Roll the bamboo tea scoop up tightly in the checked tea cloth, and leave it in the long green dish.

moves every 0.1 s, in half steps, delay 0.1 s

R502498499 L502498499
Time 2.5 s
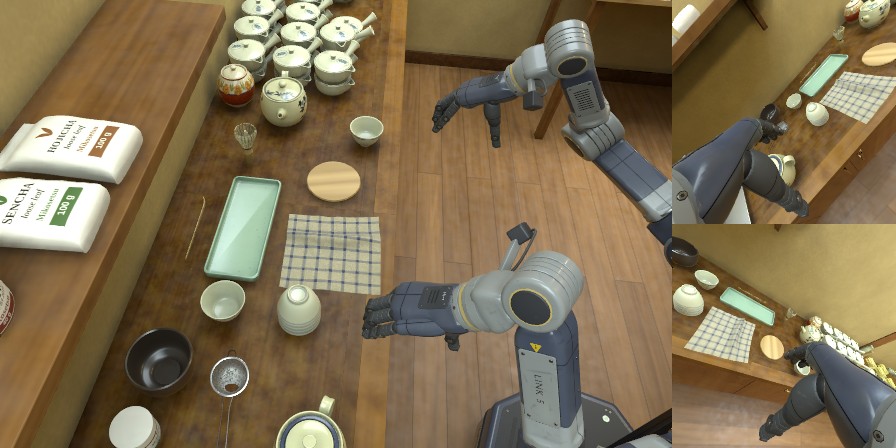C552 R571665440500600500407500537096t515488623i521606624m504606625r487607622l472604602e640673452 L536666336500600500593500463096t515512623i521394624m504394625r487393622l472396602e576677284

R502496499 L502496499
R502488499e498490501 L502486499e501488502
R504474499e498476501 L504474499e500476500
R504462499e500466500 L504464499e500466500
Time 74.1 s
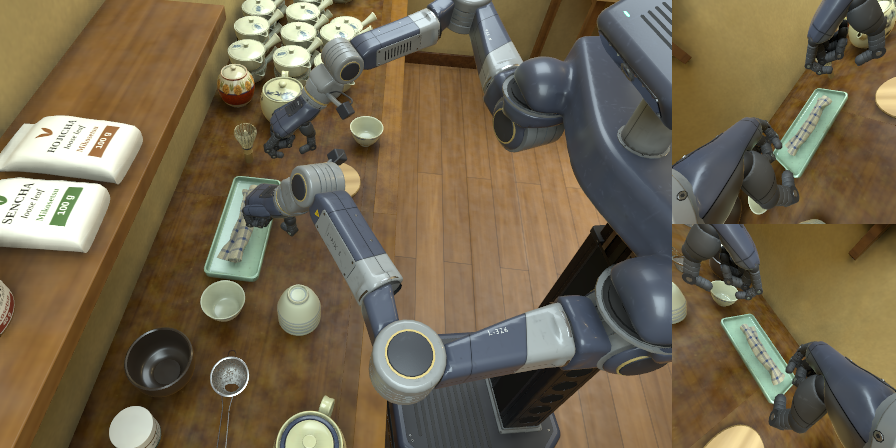C552 R484697454499600498406499466020t517522607i517572608m506544574r490541566l479539560e574635506 L478698407500600502583501445021t517478607i517428608m506456574r490460566l478460559e531655319

hold
hold
hold
L504496499
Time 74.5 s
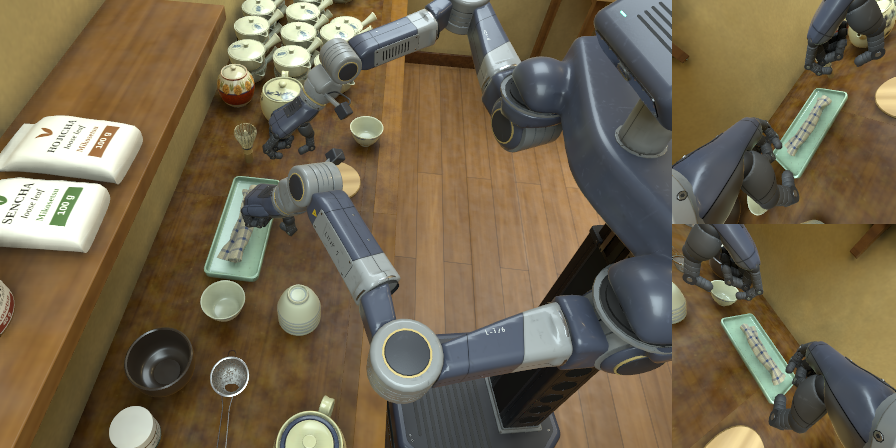C552 R483698454500600498406499466020t517522607i517572608m506544574r490541566l479539560e574635506 L478698407500600502583501445021t517478607i517428608m506456574r490460566l478460559e531655319

hold
hold
hold
hold
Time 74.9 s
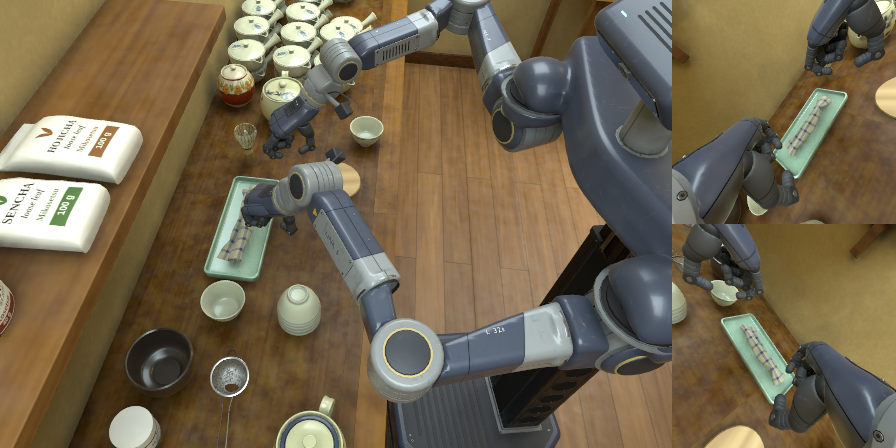C552 R483698454500600498406499466020t517522607i517572608m506544574r490541566l479539560e574635506 L478698407500600502583501445021t517478607i517428608m506456574r490460566l478460559e531655319

hold
hold
hold
hold
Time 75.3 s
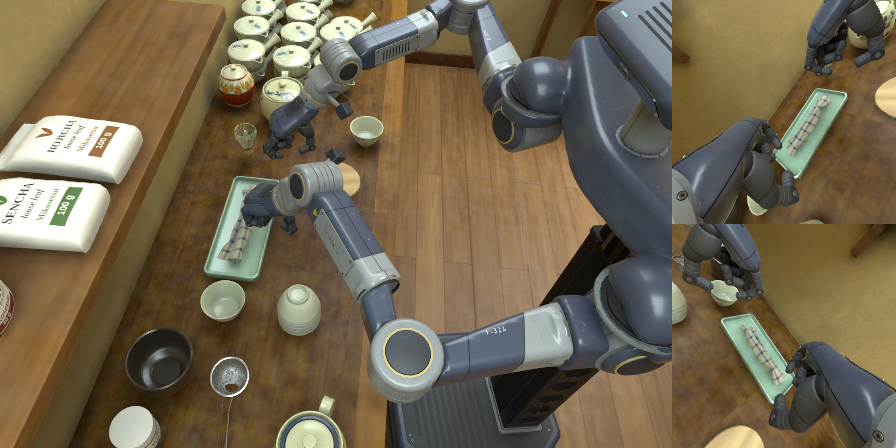C552 R483698454500600498406499466020t517522607i517572608m506544574r490541566l479539560e574635506 L478698407500600502583501445021t517478607i517428608m506456574r490460566l478460559e531655319

hold
hold
hold
hold
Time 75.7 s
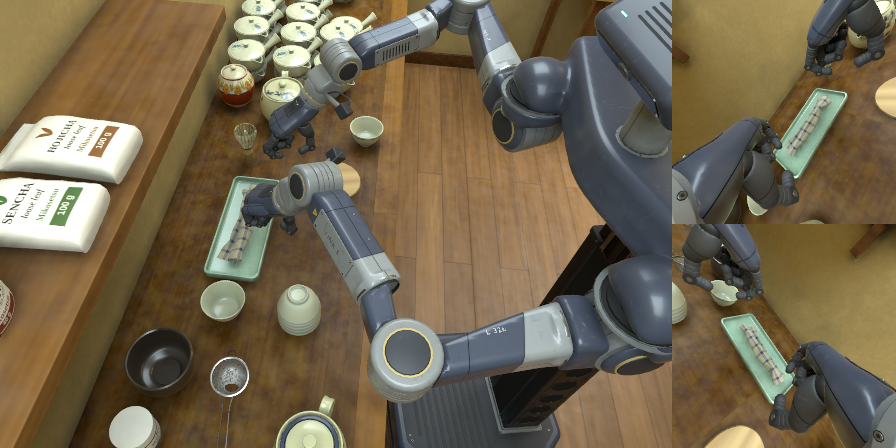C552 R483698454500600498406499466020t517522607i517572608m506544574r490541566l479539560e574635506 L478698407500600502583501445021t517478607i517428608m506456574r490460566l478460559e531655319

done
